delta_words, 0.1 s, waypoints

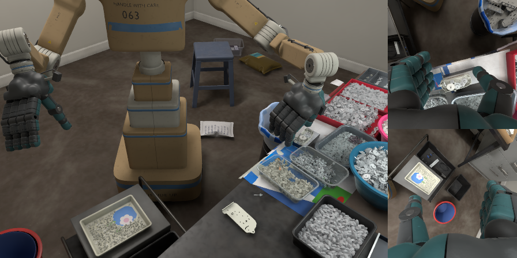R -449 583 707, 23 88 -43, -25 -37 -89, 156, tips 0 -96 181, 43 93 184, 14 93 184, -14 93 184, -43 93 184. L 363 685 853, -5 99 12, 87 -1 49, 105, tips 0 67 180, 43 -64 184, 14 -64 184, -14 -64 184, -43 -64 184. Camera 1457, 0 63 78, 100 0 0

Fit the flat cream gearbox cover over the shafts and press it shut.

R left 1t500500500i500500500m500500500r500500500l500500500 L left 10 up 2 away 13 tipaway 0 open 1t500501500i500500500m500500500r500500500
